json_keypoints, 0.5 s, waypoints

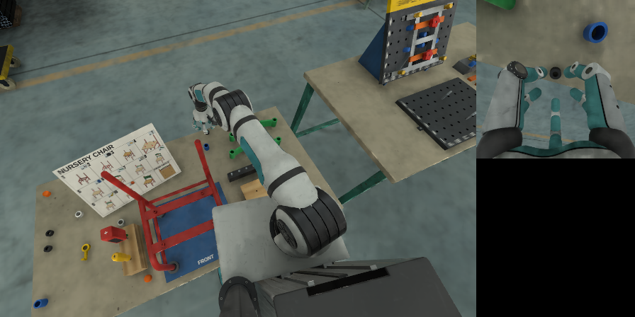R 729 205 70, 0 0 -100, 42 91 0, 55, tips 0 -36 147, 34 -11 147, 21 29 146, -21 29 146, -34 -11 147. Base. Head -12 62. Camera 7 175 1000, 46 -10 -88, -21 -98 0
{"arm": {"points": [729.6, 205.2, 190.2, 713.6, 170.6, 70.3, 745.0, 239.2, 70.1], "thumb": [0.0, -35.8, 146.5], "index": [33.6, -11.0, 146.6], "middle": [20.9, 29.0, 146.3], "ring": [-21.1, 28.9, 146.3], "little": [-33.6, -11.0, 146.6]}, "base": [0.0, 0.0, 0.000], "head": [-0.210, 1.082]}

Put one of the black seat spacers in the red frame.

{"arm": {"points": [729.5, 205.4, 179.2, 713.6, 170.6, 59.3, 745.1, 239.5, 59.1], "thumb": [0.0, -35.8, 146.6], "index": [33.9, -11.2, 146.7], "middle": [21.3, 28.9, 146.5], "ring": [-21.0, 29.0, 146.6], "little": [-33.9, -11.2, 146.7]}, "base": [0.7, -0.2, 0.001], "head": [-0.208, 1.082]}
